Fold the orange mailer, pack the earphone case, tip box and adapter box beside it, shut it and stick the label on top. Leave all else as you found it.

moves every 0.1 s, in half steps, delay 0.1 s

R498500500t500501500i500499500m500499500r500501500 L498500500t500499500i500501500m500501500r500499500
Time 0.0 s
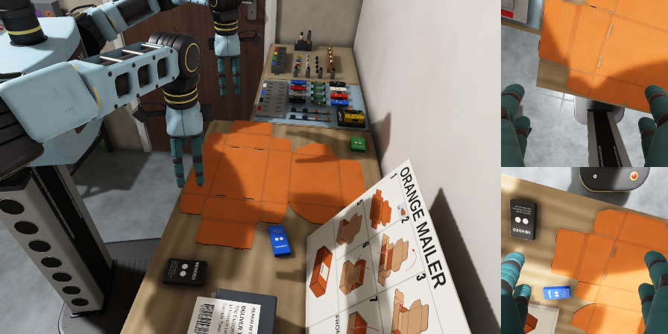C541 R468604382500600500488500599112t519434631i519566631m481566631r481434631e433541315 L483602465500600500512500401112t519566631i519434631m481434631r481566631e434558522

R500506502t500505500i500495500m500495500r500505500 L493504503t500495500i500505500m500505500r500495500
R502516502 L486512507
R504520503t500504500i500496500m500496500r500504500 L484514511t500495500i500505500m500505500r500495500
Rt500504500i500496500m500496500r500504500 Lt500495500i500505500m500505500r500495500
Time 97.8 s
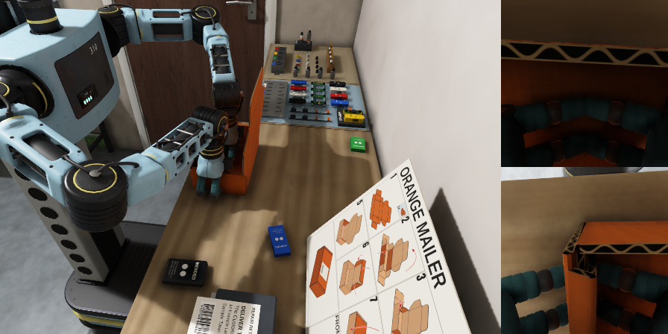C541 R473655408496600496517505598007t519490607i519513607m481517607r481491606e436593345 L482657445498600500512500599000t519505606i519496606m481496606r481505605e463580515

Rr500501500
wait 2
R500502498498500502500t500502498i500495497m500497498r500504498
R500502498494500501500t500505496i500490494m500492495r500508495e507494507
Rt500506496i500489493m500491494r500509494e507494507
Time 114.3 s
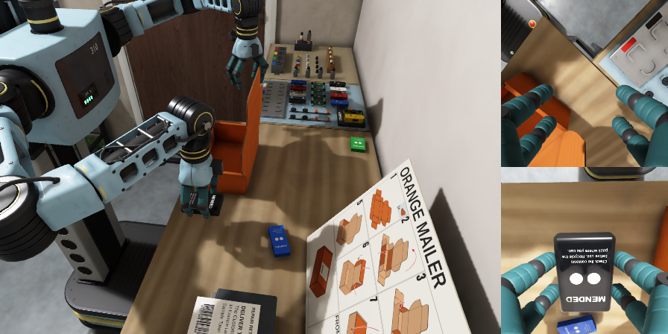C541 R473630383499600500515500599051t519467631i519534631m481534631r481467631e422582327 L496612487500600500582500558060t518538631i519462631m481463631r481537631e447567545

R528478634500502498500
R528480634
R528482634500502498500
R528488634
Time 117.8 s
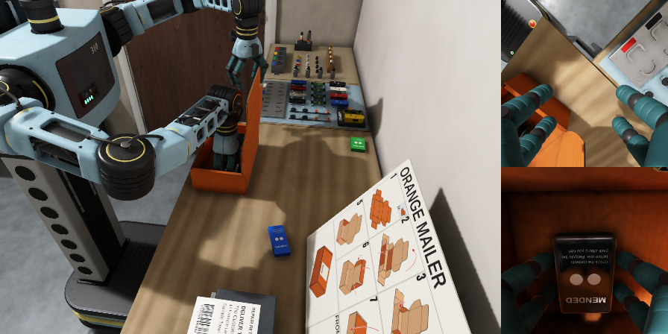C541 R483650426500600500517500599062t519461631i519539631m481540631r481461631e444590360 L496612488500600500582500558060t518538631i519462631m481463631r481537631e447566545

hold
R498494500
R498488500
R498472500
R498452500 L501498504
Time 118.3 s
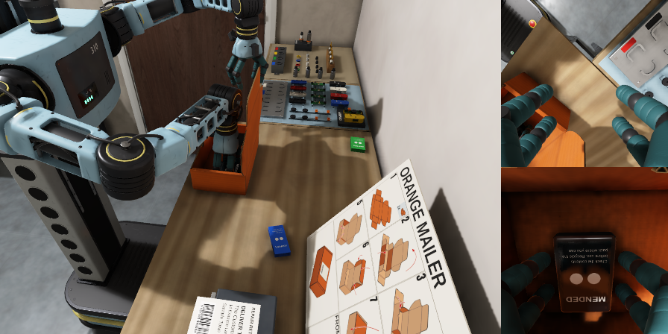C541 R483649426500600500517500599064t519460631i519540631m481540631r481460631e444590360 L496612488500600500582500558060t518538631i519462631m481463631r481537631e446566545

R498424498 L515498529500504500500
R497406495500498500500t500505500i500495500m500495500r500505500 L533498562500508500500
R494400480500486500500 L550502587500510500500
R491408462500470500500t500501500i500498500m500498500r500502500 L557506603502512500500
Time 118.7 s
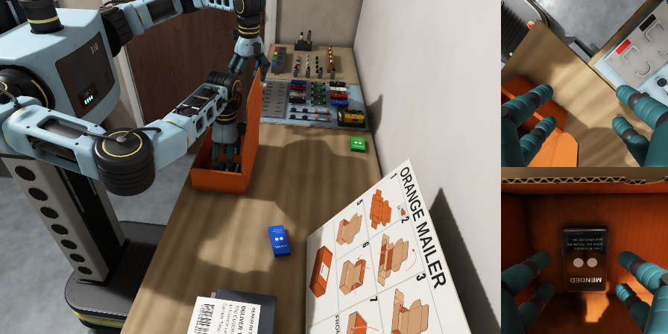C541 R483637425500600500516500599060t519462631i519539631m481539631r481461631e445584359 L500612493499600500583501556060t518538631i519462631m481463631r481537631e445567547

R486426436500458500500t500505500i500493500m500493500r500507500e483462452 L560510606502514498500
R485444413500454500500t500501500i500499500m500499500r500501500 L560512608502514498500
R483458401500452502500t500505500i500494500m500494500r500506500 L562512606500514498500
R484464397500452502500t500499500i500501500m500501500r500499500 L562514608500514498500
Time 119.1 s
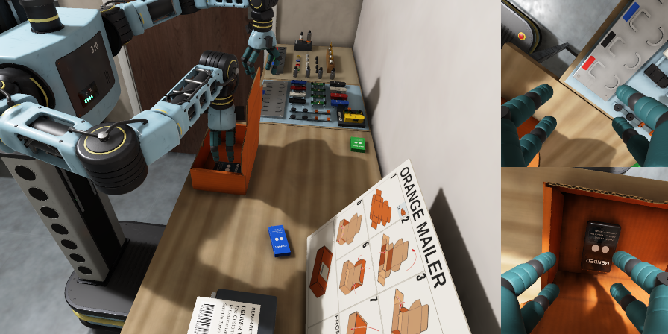C541 R481625415500600500494500600052t519466631i519534631m481534631r481466631e440579349 L510614511499600500587501549060t518538631i519462631m481463631r481537631e444568548

R488464398498452502500 L562518608502514498500
R490460398498452502500 L562520608503512496500
R491454400500452500500 L560524608503512496500
R491452402500452500500 L559530604503512496500
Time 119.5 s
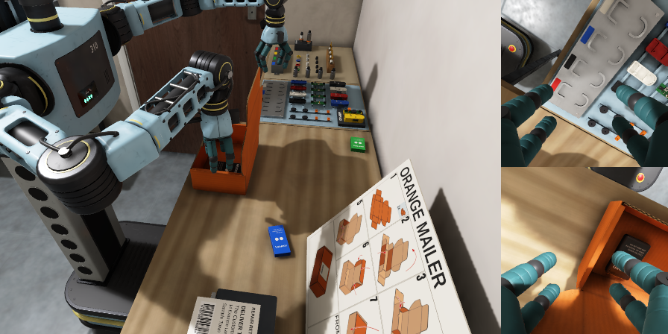C541 R480618399500600500467500594053t519465631i519535631m481535631r481465631e433577338 L520617529499600499591501542060t518538631i519462631m481463631r481537631e447570546

R493460405500456500500 L554544596503512496500
R493472411498462502500 L547554583502510498500
R494484436498474502500 L530544555
L515526527502504498500
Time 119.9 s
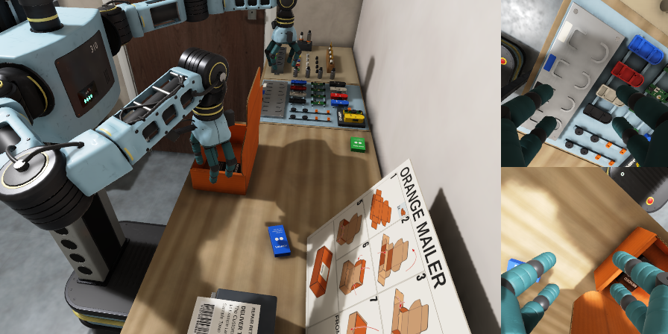C541 R479612384500600500445500584053t519465631i519535631m481535631r481465631e426576330 L529624545499600499593501537060t518538631i519462631m481463631r481538631e454573536

hold
hold
hold
hold
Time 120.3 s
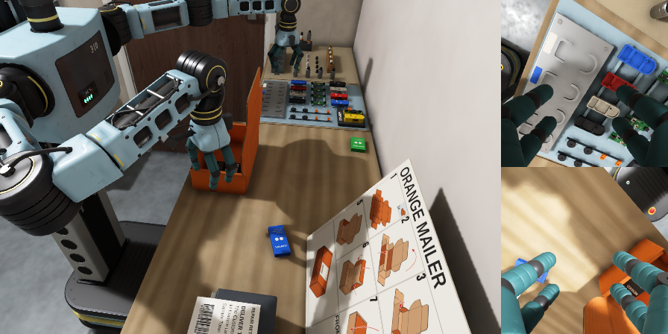C541 R478612381500600500442500581053t519465631i519535631m481535631r481465631e425576330 L531627547499600500594501535060t518538631i519462631m481463631r481538631e455573535

hold
hold
L496496497
hold
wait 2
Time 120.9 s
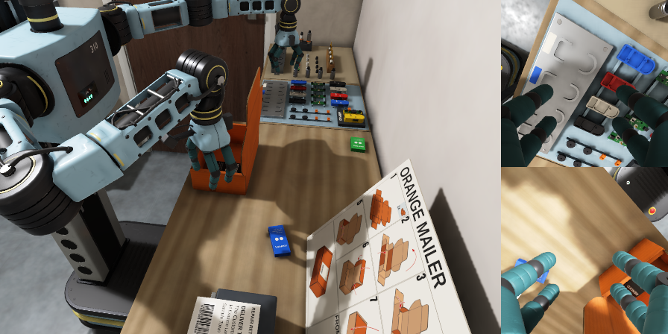C541 R479612381500600499442500582053t519465631i519535631m481535631r481465631e425576330 L531627547500600500594500535060t518538631i519462631m481463631r481538631e455573535

L496498497 B500500499
B501502493
B504505480
B507509465
B510512451
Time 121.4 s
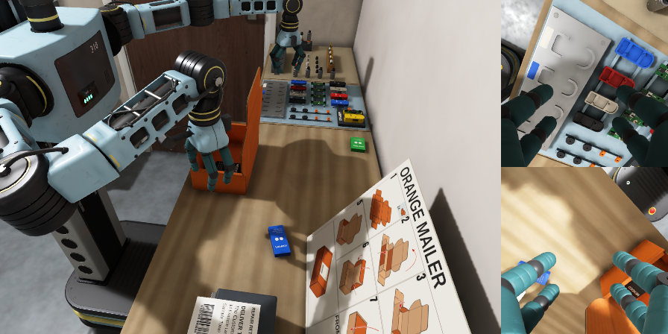C541 R477612378500600499445500584053t519465631i519535631m481535631r481465631e421576329 L535626542500600500595500532060t518538631i519462631m481463631r481538631e461573532

B513515440
B515517431
B516518425
B516519423
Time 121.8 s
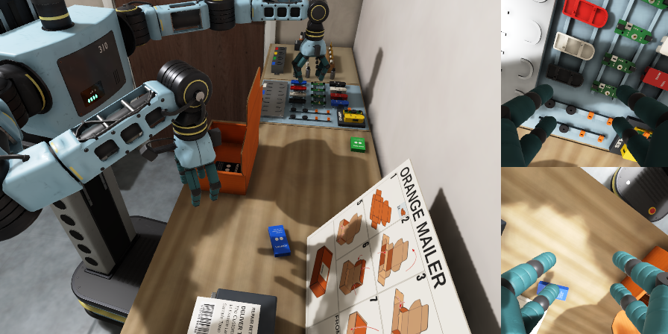C541 R471612366499600500461500592053t519465631i519535631m481535631r481465631e405576327 L557627517500600500599500515060t518538631i519462631m481463631r481538631e483573519

B516519423
B516518427
B514516433
B512514443
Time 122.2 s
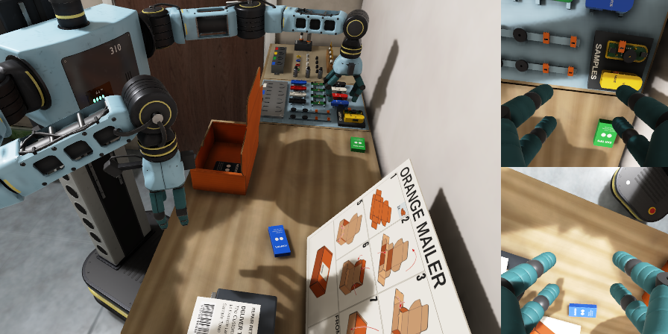C541 R460612353499600500481500598053t519465631i519535631m481535631r481465631e388576329 L576627481500600500600500493060t518538631i519462631m481463631r481538631e505573500

B509511454
B507508468
B503504483
hold
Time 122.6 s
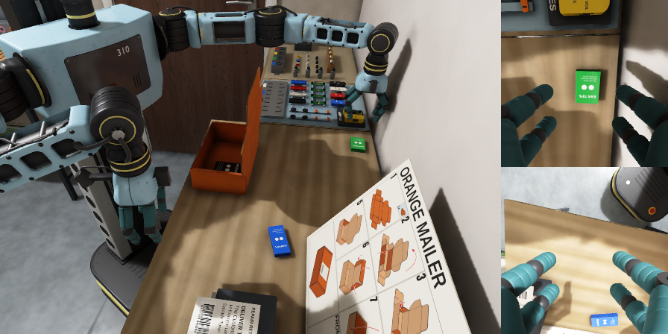C541 R452612346499600500493500600053t519465631i519535631m481535631r481465631e379576331 L584627460500600501598500481060t518538631i519462631m481463631r481538631e513573490

hold
hold
hold
hold
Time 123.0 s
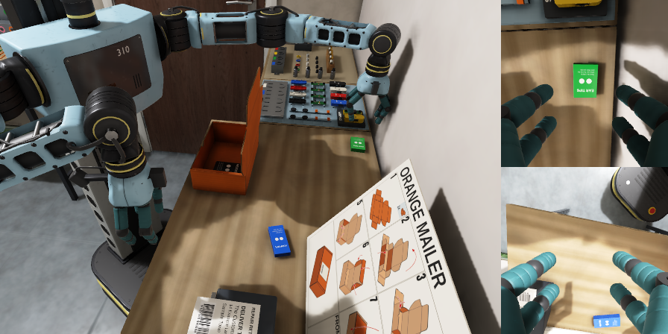C541 R452612346499600500494500600053t519465631i519535631m481535631r481465631e380576331 L583626460500600500598500481060t518538631i519462631m481463631r481538631e513573490

hold
hold
L496504501
L494534499
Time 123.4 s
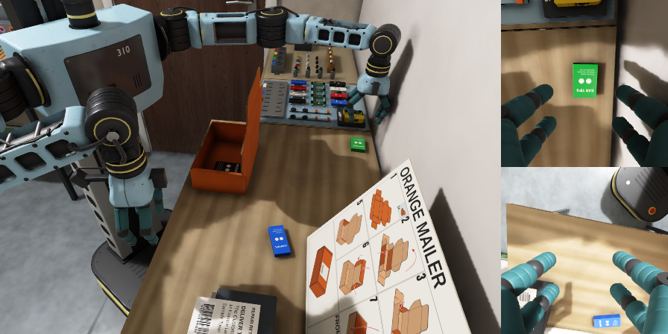C541 R452612346499600500494500600053t519465631i519535631m481535631r481465631e380576331 L584627460500600500598500481060t518538631i519462631m481463631r481538631e513573490

L495568495
L495588495
L497590495
L496578497
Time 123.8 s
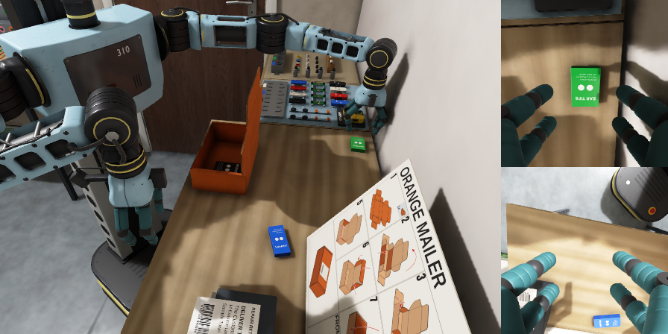C541 R452612346499600500494500600053t519465631i519535631m481535631r481465631e380576331 L583639459499600500598501481060t518538631i519462631m481463631r481538631e513579489

L496568501t500494500i500506500m500506500r500494500
L496552501t500488500i500512500m500512500r500488500
L496536501t500488500i500512500m500512500r500488500
L496520501t500498500i500502500m500502500r500498500
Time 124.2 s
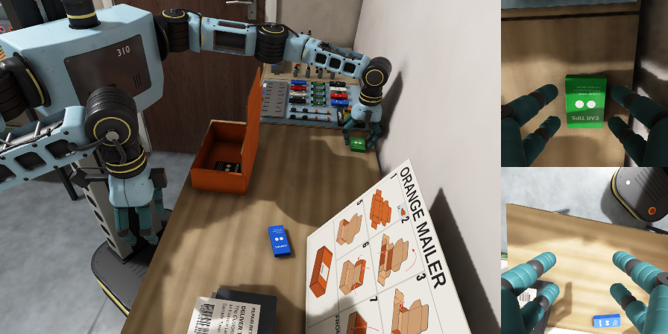C541 R452612346499600500494500600053t519465631i519535631m481535631r481465631e380576331 L583649459500600500598501481041t518528631i519471631m481471631r481529631e512584486

Lt500495499i500507498m500507498r500493498
Lt500492498i500513497m500513497r500488497
Lt500489497i500516496m500516496r500484496
Lt500491498
hold
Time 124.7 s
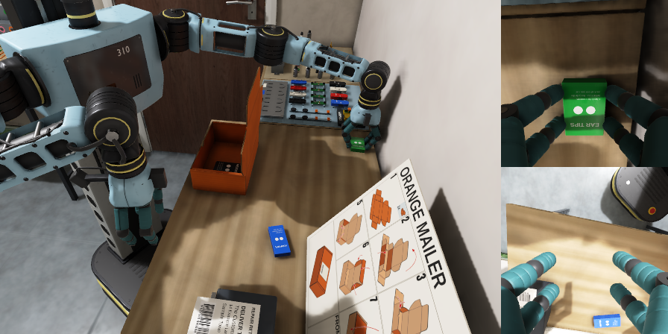C541 R452612346499600500494500600053t519465631i519535631m481535631r481465631e380576331 L583650459500600500598500481036t518526630i519473631m481474631r481526631e512584486

L496490501
L494478499
L478448496
L459420492498496500500
L437398487498484500500e497450595
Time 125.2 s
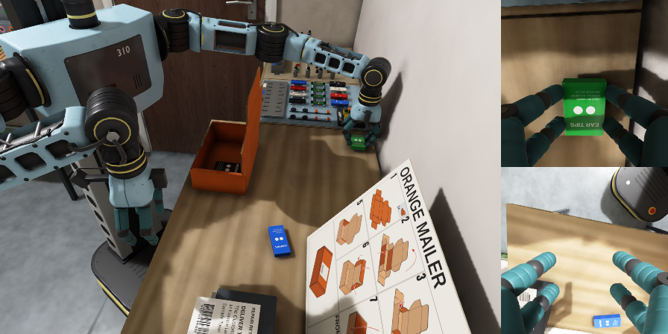C541 R452612346499600500494500600053t519465631i519535631m481535631r481465631e380576331 L581644458500600500598500481036t518526630i519473631m481474631r481526631e513581492

L421392486500472500500
L411394484500464500500
L408396482500460502500
L406398481500458502500
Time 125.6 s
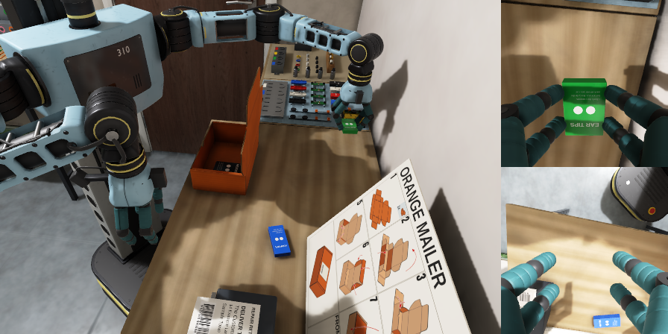C541 R452612346499600500494500600053t519465631i519535631m481535631r481465631e380576331 L568627455502600500600498499036t518526630i519473631m481474631r481526631e511574507

L404398481499458504500
L402400482499458504500
L402402482500458502500
L399404484500458502500
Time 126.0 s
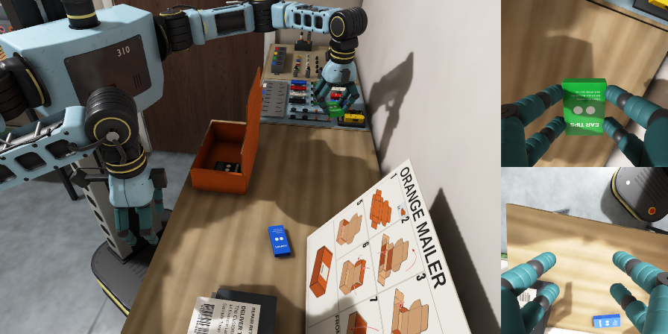C541 R452612346499600500494500600053t519465631i519535631m481535631r481465631e380576331 L553611452501600500597499523036t518526630i519473631m481474631r481526631e508570514

L398406482500458502500
L395408483501458504500e495472503
L393410483501458504500e496468497
L392412480502458502500
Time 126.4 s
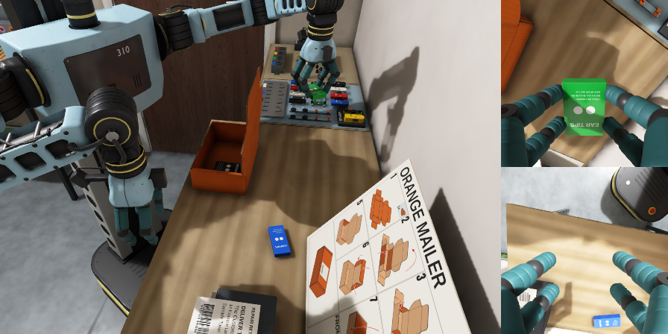C541 R452612346499600500494500600053t519465631i519535631m481535631r481465631e380576331 L537595449501600500589499545036t518526630i519473631m481474631r481526631e507566516

L390416480500458502500
L386422479500458502500e496460487
L382428478499458504500e495454483
L378436476500460502500e492444480
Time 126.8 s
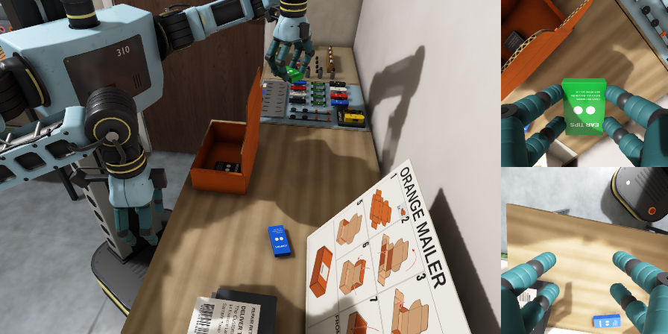C541 R452612346499600500494500600053t519465631i519535631m481535631r481465631e380576331 L519582446501600500576499565036t518526630i519473631m481474631r481526631e507560514

L375448473500460502500e490444478
L372472468500458502500e493452472
L373498464499458504500e496460467
L384536460499458504500e501474465
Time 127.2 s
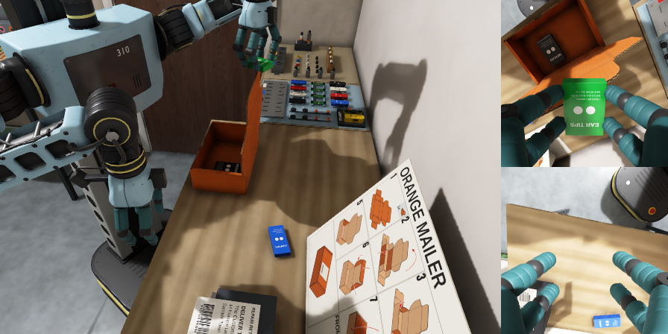C541 R452612346499600500494500600053t519465631i519535631m481535631r481465631e380576331 L498577441502600500559499581036t518526630i519473631m481474631r481526631e505552510

L400566458499458504500
L425596458499458504500
L445612460499458504500
L464624464500458502500
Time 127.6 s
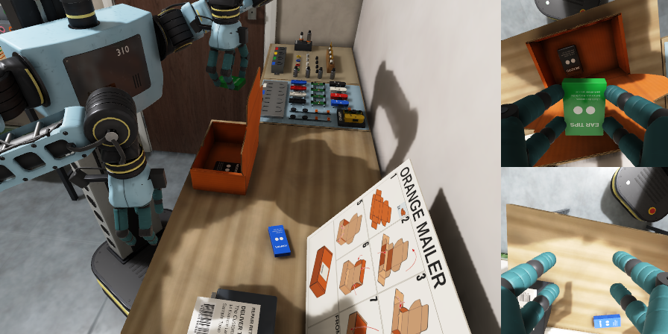C541 R452612346499600500494500600053t519465631i519535631m481535631r481465631e380576331 L485590434501600501538499593036t518526630i519473631m481474631r481526631e507551505

L476628467500460502500
L486632469498468502500
L493632472498476502500
L499630475
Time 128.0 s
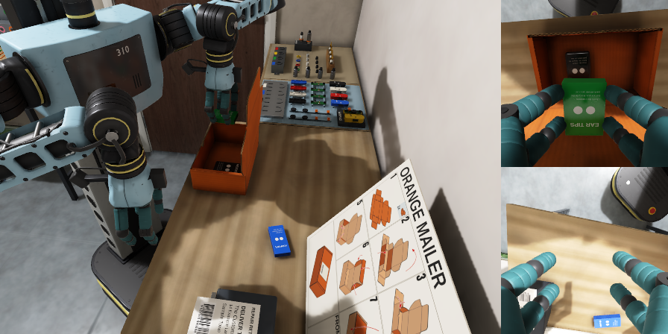C541 R452612346499600500494500600053t519465631i519535631m481535631r481465631e380576331 L482611428500600501519499598036t518526630i519473631m481474631r481526631e510557499

L502620478
L503586486
hold
hold
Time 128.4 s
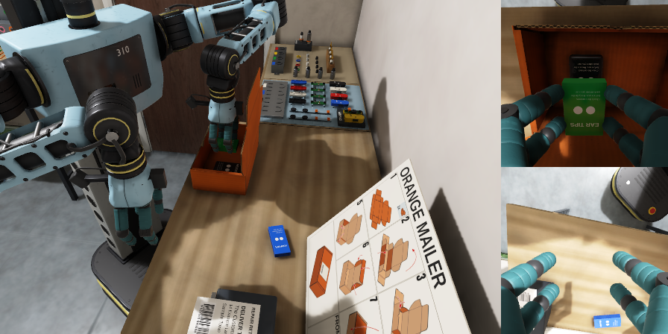C541 R452612346499600500494500600053t519465631i519535631m481535631r481465631e380576331 L483627425500600501516499599036t518526630i519473631m481474631r481526631e512563495

hold
hold
L498500500
L498514500
L498540500e502510490
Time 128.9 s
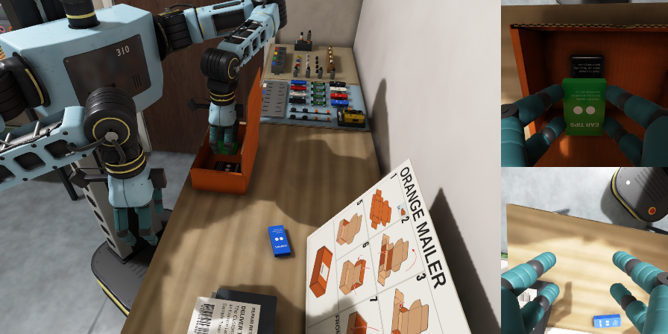C541 R452612346499600500494500600053t519465631i519535631m481535631r481465631e380576331 L482628425500600500516500599036t518526630i519473631m481474631r481526631e512563495

L498566502e504520489
L500580502e505528487
L499576504e504530489
L500558502
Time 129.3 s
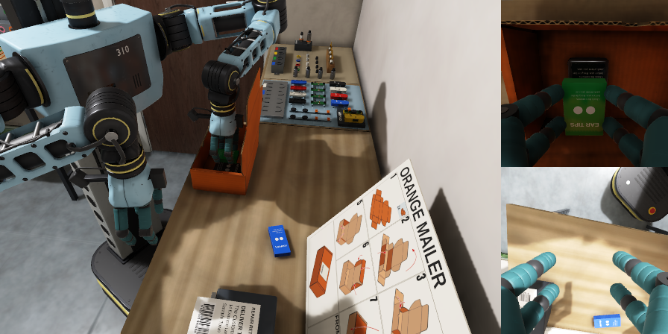C541 R452612346499600500494500600053t519465631i519535631m481535631r481465631e380576331 L482638425500600500516500599036t518526630i519473631m481474631r481526631e512567493

L498536502
L498520502
L498510502t500496499i500507498m500507498r500493498
Lt500499500i500499500m500499500r500499500
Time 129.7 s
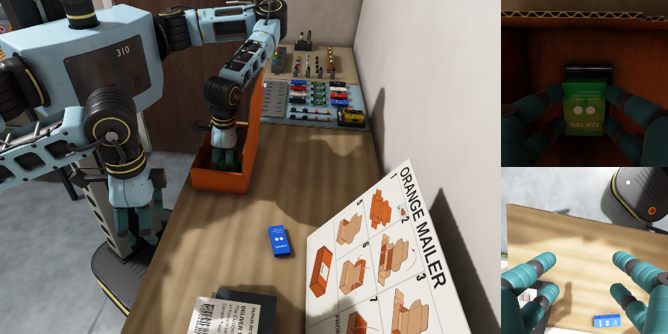C541 R452612346499600500494500600053t519465631i519535631m481535631r481465631e380576331 L482645425500600500516500599036t518526630i519473631m481474631r481526631e513569492

Lt500502500i500498500m500498500r500502500
Lt500504500i500496500m500496500r500504500
Lt500505500i500496500m500496500r500505500
Li500497500m500497500
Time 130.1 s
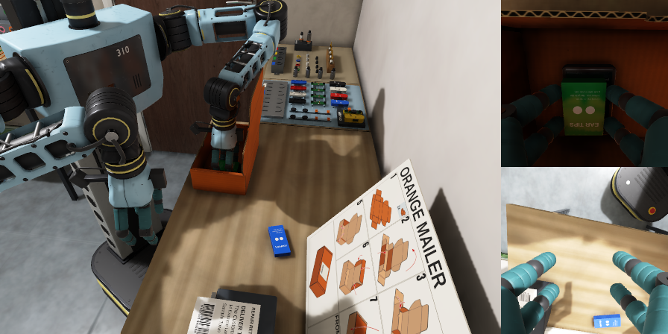C541 R452612346499600500494500600053t519465631i519535631m481535631r481465631e380576331 L482645425500600500516500599043t518529631i519470631m481470631r481529631e513570492

Lm500498500
Lt500502500m500498500r500502500
L500496502
L500492502
L500480502
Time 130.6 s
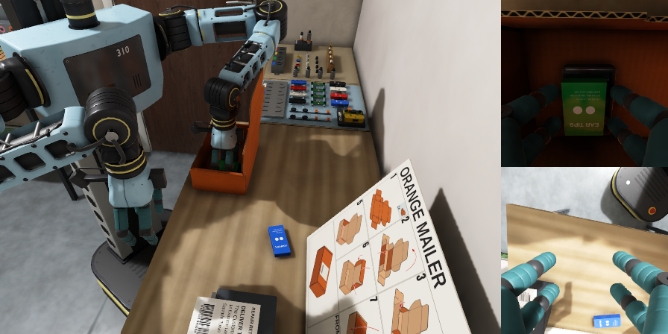C541 R452612346499600500494500600053t519465631i519535631m481535631r481465631e380576331 L482645425500600500516500599049t518533631i519468631m481467631r481533631e513569492

L498464502
L498448500
L498440500
L500432502t500496500i500504500m500505500r500495500
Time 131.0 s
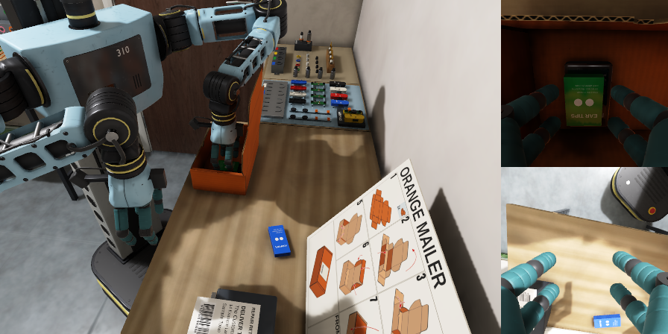C541 R452612346499600500494500600053t519465631i519535631m481535631r481465631e380576331 L482639425500600500516500599049t518533631i519468631m481467631r481533631e512567494

L499422504
L498412508t500499500i500501500m500501500r500499500e493462517
L495406513t500496500i500507499m500506499r500494499
L494424521t500500501i500500501m500500501r500500501
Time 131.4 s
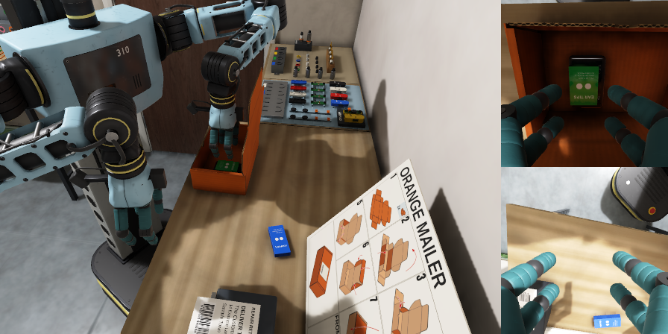C541 R452612346499600500494500600053t519465631i519535631m481535631r481465631e380576331 L482626426500600500516500599043t518530631i519471631m481470631r481529631e511561496

L492458529t500496500i500505500m500506500r500494500
L492486529t500500501i500499500m500499500r500501500
Li500499500m500499500r500501500
Lt500501500m500498500
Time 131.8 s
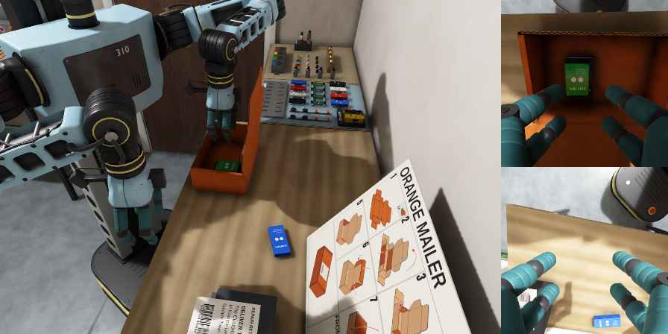C541 R452612346499600500494500600053t519465631i519535631m481535631r481465631e380576331 L481619430500600500516500599038t518528631i519474631m481473631r481526631e510560501

hold
hold
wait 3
L500502502
L501502504
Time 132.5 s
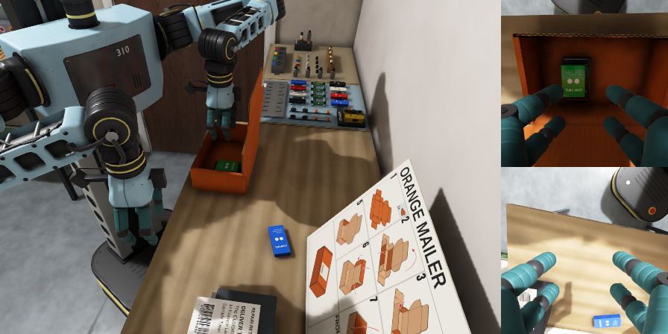C541 R452612346499600500494500600053t519465631i519535631m481535631r481465631e380576331 L481619430500600500516500599040t518528631i519472631m481472631r481528631e510560501

hold
hold
hold
hold
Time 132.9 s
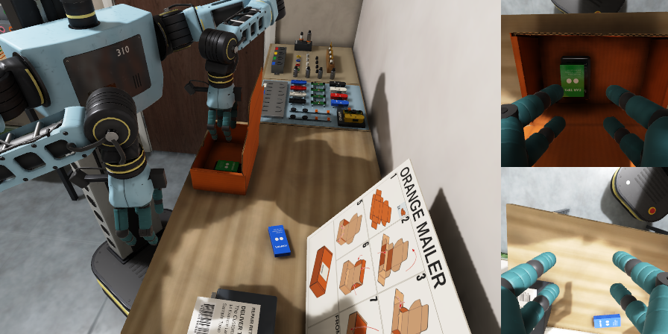C541 R452612346499600500494500600053t519465631i519535631m481535631r481465631e380576331 L482619431500600500516500599040t518528631i519472631m481472631r481528631e510560501

B500500501
B499498507
B496495520
B494491535
B491488549
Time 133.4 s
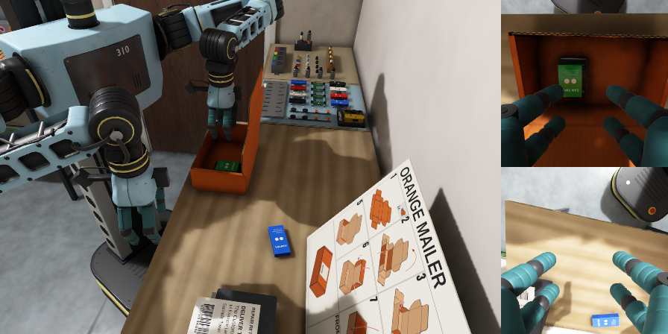C541 R455612348499600500490500599053t519465631i519535631m481535631r481465631e384576330 L481619433500600500513500599040t518528631i519472631m481472631r481528631e505560507

B490485559
B488482568
B487480574
B487480578
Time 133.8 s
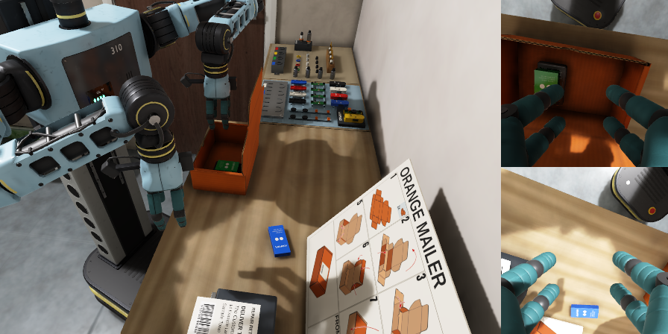C541 R465612358499600500473500596053t519465631i519535631m481535631r481465631e400576327 L476619447500600500495500600040t518528631i519472631m481472631r481528631e486560524

B487480577
B488481573
B489483567
B490485558
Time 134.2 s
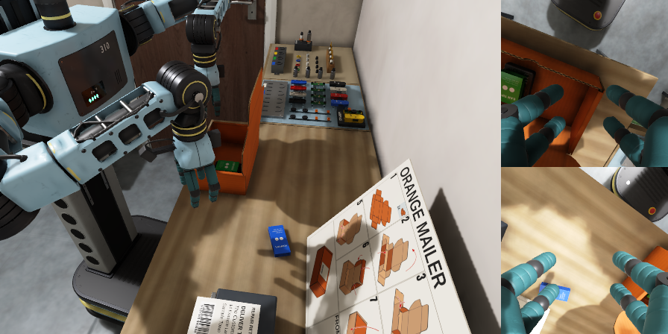C541 R475612372500600499453500588053t519465631i519535631m481535631r481465631e418576328 L467619461500600500474500597040t518528631i519472631m481472631r481528631e461560539

B492488547
B494492533
B497496518
hold
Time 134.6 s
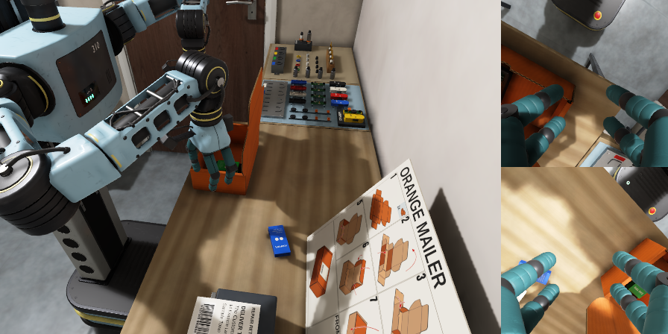C541 R479612381500600499442500582053t519465631i519535631m481535631r481465631e426576330 L460619469500600500462500593040t518528631i519472631m481472631r481528631e447560544

hold
hold
hold
hold
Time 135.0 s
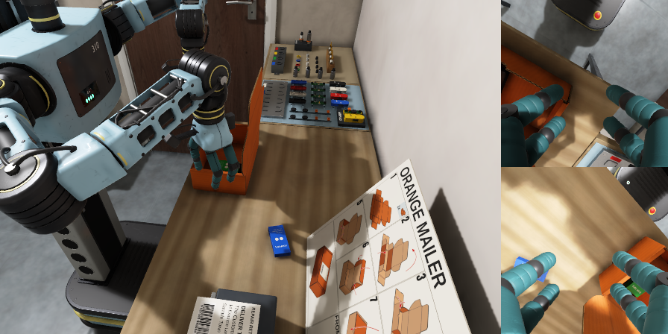C541 R480612382500600499442500581053t519465631i519535631m481535631r481465631e426576330 L460619469500600500462500592040t518528631i519472631m481472631r481528631e447560544

R502504490500516500500 L511496506500516500500t500490500i500510500m500510500r500490500
R510512482500530500500 L526494513500530500500t500497499i500505499m500505499r500495499
R515518475500542500500 L537492520500542500500t500496500i500503500m500503500r500496500
R517520475500546500500 L540490522500546500500t500495500i500504500m500504500r500495500
